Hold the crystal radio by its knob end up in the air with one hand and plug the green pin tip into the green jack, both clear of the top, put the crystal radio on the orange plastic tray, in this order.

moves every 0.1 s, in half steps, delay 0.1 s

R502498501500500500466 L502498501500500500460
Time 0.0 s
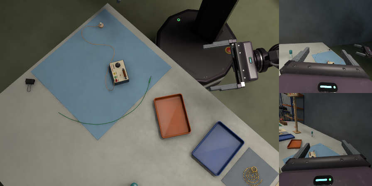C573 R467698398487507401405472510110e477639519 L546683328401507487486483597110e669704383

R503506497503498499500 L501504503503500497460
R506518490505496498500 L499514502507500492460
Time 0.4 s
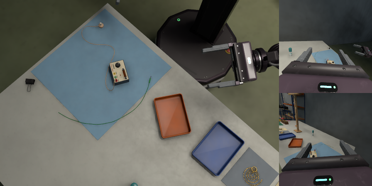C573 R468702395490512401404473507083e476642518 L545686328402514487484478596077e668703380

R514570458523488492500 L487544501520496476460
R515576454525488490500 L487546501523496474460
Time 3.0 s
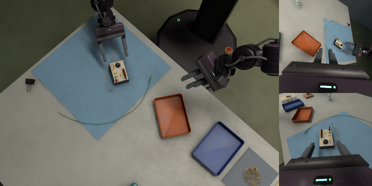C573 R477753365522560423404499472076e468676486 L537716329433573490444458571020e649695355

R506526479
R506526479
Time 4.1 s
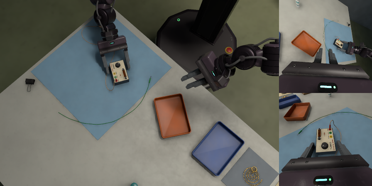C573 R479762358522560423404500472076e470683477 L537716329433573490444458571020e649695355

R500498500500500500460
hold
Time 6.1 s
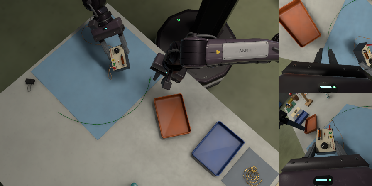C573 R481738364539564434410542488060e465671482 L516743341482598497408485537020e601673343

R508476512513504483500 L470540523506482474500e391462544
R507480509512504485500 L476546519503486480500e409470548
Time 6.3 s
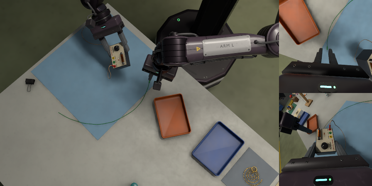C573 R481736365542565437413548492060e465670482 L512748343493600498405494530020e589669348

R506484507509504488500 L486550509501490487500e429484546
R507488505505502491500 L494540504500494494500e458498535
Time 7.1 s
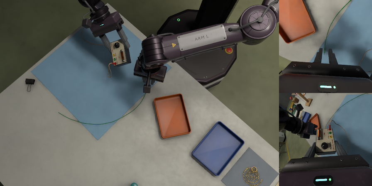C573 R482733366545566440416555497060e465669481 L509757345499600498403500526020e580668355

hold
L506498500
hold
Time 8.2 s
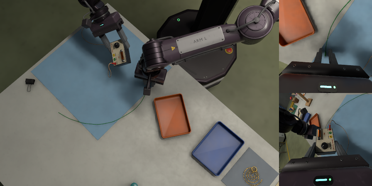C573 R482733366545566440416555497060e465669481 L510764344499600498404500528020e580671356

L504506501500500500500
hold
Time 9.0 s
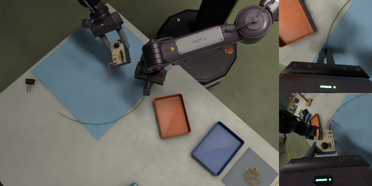C573 R482733366545566440416555497060e465669481 L510765344500600498404500528004e579671357

hold
L504496501
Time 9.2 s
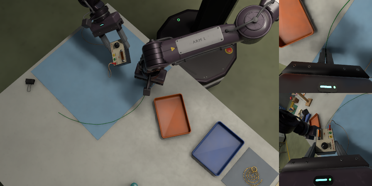C573 R482733366545566440416555497060e465669481 L510765344500600498404500528003e579671357

L504480501
L504462501
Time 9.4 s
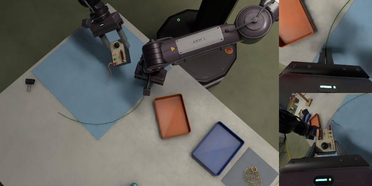C573 R482733366545566440416555497060e465669481 L510764344500600498404500528003e579671357

R507496498 L506442500499502502500
R510496497 L505426498499504504500e517462472
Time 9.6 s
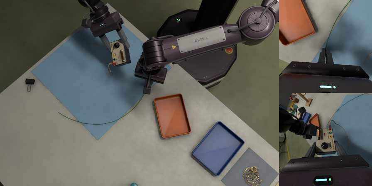C573 R482733366545566440416555497060e465669481 L510758344499600498404499528003e581668354

R513496494 L505428491498512512500e530458460
R516496491 L507438488497520518500
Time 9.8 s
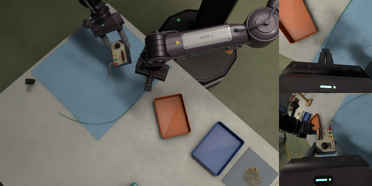C573 R483733365545566440416555497060e465669481 L510749343495600497405496532003e585663349

R521494489 L508448486498522523500
R525494486 L506456485495524524500
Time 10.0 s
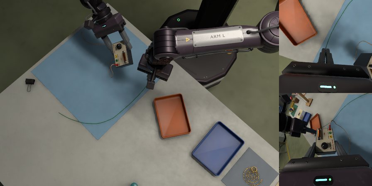C573 R485733364545566440416555497060e465670480 L510744342486599497409489540003e593662344

R528494483 L504458484493524525500
R531494482 L504458484493524525500
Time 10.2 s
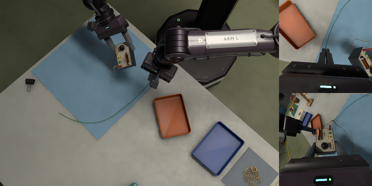C573 R488732362545566440416555497060e465670478 L511739340476597495415482549003e600661340

R533494481 L506458485491524524500
R536494479 L506458483489524524500
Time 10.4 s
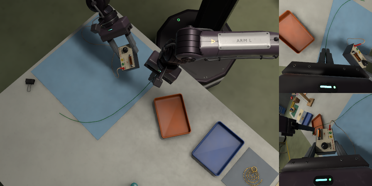C573 R492732360545566440416555497060e465671476 L511735338467594495422476558003e607660337

R536494479 L506458483489522524500e559500486
R534494479 L506456483489522524500e557504490
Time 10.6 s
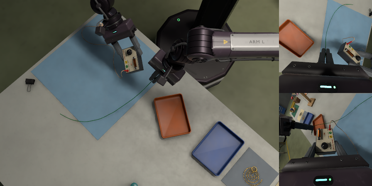C573 R495732357545566440416555497060e465672474 L511730336458591494430472565004e614659336

R534494479 L506456485486522525500
R534492479 L506456485484522524500
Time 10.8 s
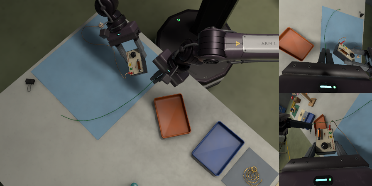C573 R499731355545566440416555497060e466673472 L512725334449586493438470573004e621659335

R533492481 L508458486482520523500
R533494481 L506456483482520523500
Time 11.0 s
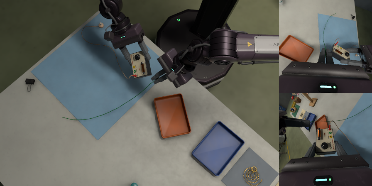C573 R502731353545566440416555497060e466674470 L512721333443582492445470578004e625659334

R531494482 L506456483482520523500
R528494483 L506456485482518523500
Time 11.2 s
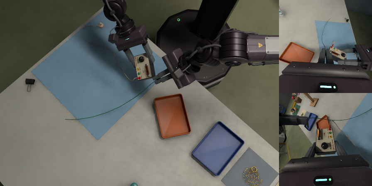C573 R506730350545566440416555497060e467675467 L513715330434575491456471585004e634659334

R527494485 L506456485481516523500
R524496488 L506456485481516523500
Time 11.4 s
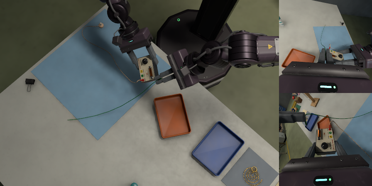C573 R509730348545566440416555497060e467676464 L514711328427568490464474590004e639658335

R521496489 L497464486481516523500
R516496491 L485476490481514521500
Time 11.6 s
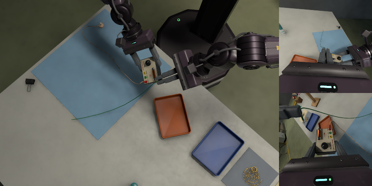C573 R511730347545566440416555497060e467676464 L514707327423562490470477593004e642658336

R511496494 L467500496487508512500
R508496495 L454520504493504506500
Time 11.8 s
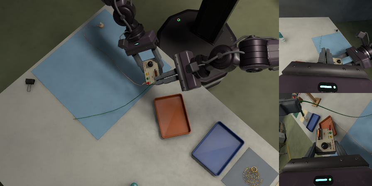C573 R513729346545566440416555497060e468677462 L510706326418556490477482596004e642660336

R508498497 L457524505
R507498498 L473518504
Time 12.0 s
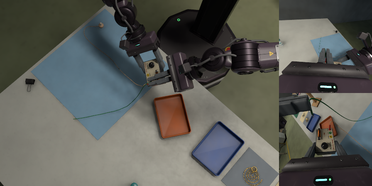C573 R513729345545566440416555497060e468677461 L505709326417555490478483596004e638662336

L490506505
hold
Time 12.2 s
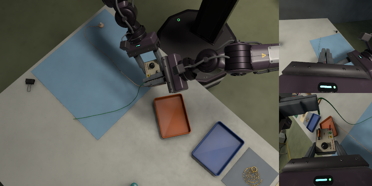C573 R514729345545566440416555497060e468677461 L503710326417555490477483596004e636663336

L504498501
hold
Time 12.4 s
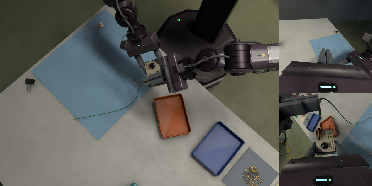C573 R514729345545566440416555497060e468677461 L503710327417555490477483596004e636663336

hold
hold
hold
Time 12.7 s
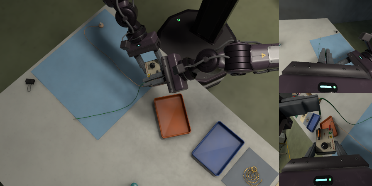C573 R514729345545566440416555497060e468677461 L503710326417555490477483596004e636663336

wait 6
L499498502
hold
L499498502
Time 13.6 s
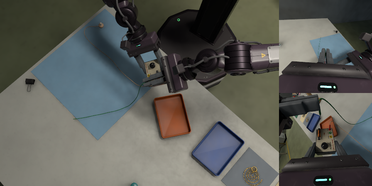C573 R514729345545566440416555497060e468677461 L503710326417555490477483596004e636663335

hold
L501498503
L500500504
L501510509
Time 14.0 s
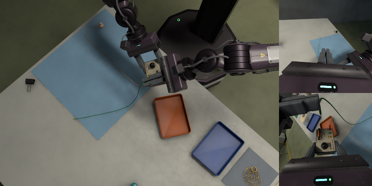C573 R514729345545566440416555497060e468677461 L503710326417555490477483596004e636663335

L500522517
L500530523501498503500
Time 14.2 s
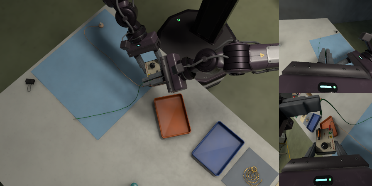C573 R514729345545566440416555497060e468677461 L503712327417555490477483596004e636664336

L499536525
L501534524
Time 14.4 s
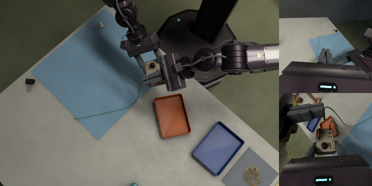C573 R514729345545566440416555497060e468677461 L502716330417554490477482596004e635667336

L503528520
L504518512
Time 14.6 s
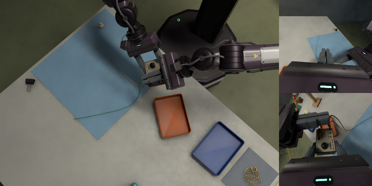C573 R514729345545566440416555497060e468677461 L502720332417554490477482596004e635668337

L506510507
L506504502
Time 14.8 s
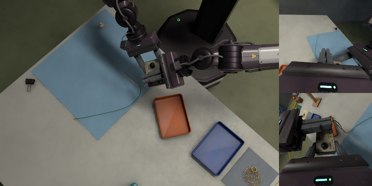C573 R514729345545566440416555497060e468677461 L503722333417554490477482596004e636669337

L506502502
L505504504e498496499
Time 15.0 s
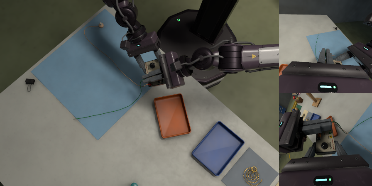C573 R514729345545566440416555497060e468677461 L503722333417554490477482596004e636669337

hold
L503502503
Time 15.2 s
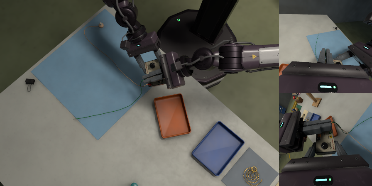C573 R514729345545566440416555497060e468677461 L503723334417554489477483596004e636668337

L505502504
L503502503
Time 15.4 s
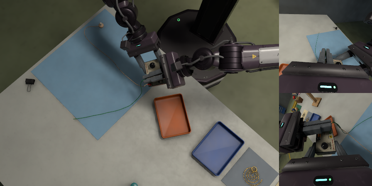C573 R514729345545566440416555497060e468677461 L503723334417554489477483596004e636668337

hold
hold
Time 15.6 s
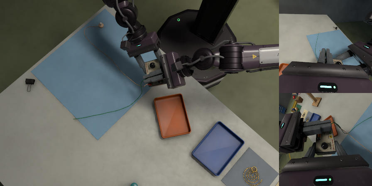C573 R514729345545566440416555497060e468677460 L504723334417554489477483596004e636669337

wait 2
R500494500498502499500 L503502503
L505504504
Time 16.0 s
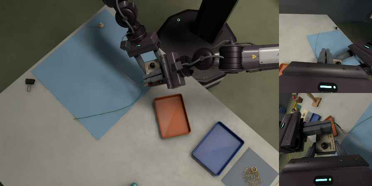C573 R514729345545566440417555498060e468677461 L504723334416554489477483596004e636669337

R498492499496500500500 L507506505
L507508505
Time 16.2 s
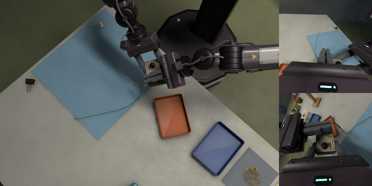C573 R514729345545566440417555497060e468677461 L504723334416554489477482596004e637669337

R496490499496502500500 L509510505
L509512505501500496500
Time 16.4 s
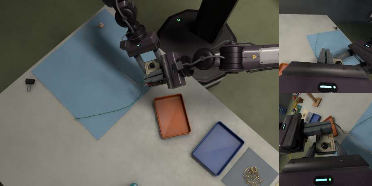C573 R514729345546565440417555497060e468677461 L504724334416553489477482596004e637669337

R495490496495502502500 L509512505
R495490496 L509512505
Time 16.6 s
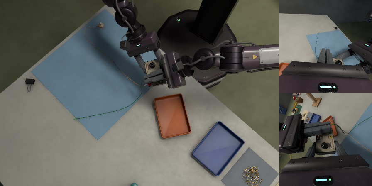C573 R514729345545565439417555497060e468677461 L504724334416554489476482595004e637669337

hold
hold
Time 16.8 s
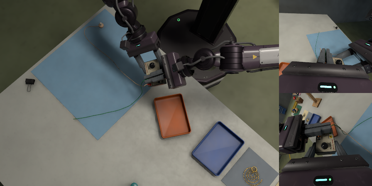C573 R514729345545565440417555497060e468677461 L505724334416554489476482595004e637669337

R498492499497502501500 L505506504
R500496500 L503502503501502498500
R502498501498500499500 L501500503
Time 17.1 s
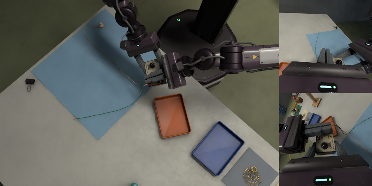C573 R514729345545566439416555497060e468677461 L505724334416554490477482596004e637669337

R503500503 L499498502500500500500
R503500503500500500500 L499496502
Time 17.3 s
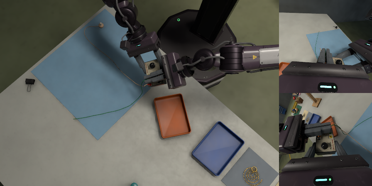C573 R514729345545565439417555497060e468677461 L504725334417554490477482596004e637669337

L501496503499500502500
hold
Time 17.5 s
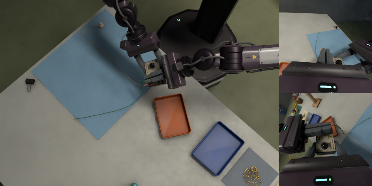C573 R514729345545565439417555497060e468677461 L504724334417554490477482596004e637669337

hold
L499496502
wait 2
R502498501 L500498504
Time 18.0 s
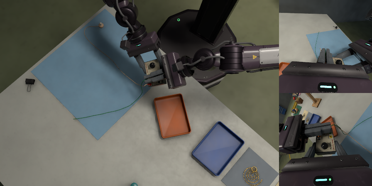C573 R514729345545565439417555497060e468677461 L504724334416554490477482596004e637669337

L500498504500500500510
L500498504500500500505
hold
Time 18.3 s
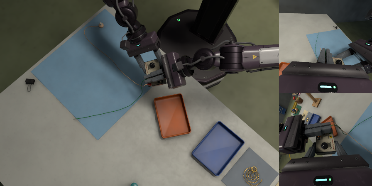C573 R514729345545566439417555498060e468677461 L504725334417554489476483596004e637669337

hold
L506496500
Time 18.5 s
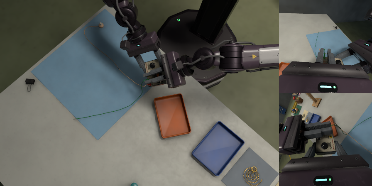C573 R514729345545566440417555497060e468677461 L504724335416554489477483596014e637669337

L515488501
L528474504
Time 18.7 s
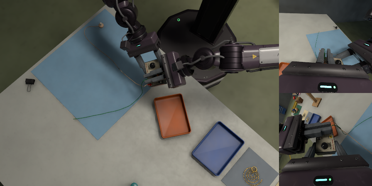C573 R514729345546565440417555497060e468677461 L505724334417554489476482596008e638669337

L543462506
L558452499500500500540
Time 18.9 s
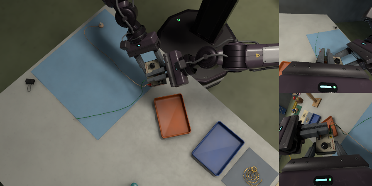C573 R514729345545565440417555497060e468677461 L508720335416554489477483596007e643666338

L575446490500500500540
R503500497497500503500 L583444480500500500540
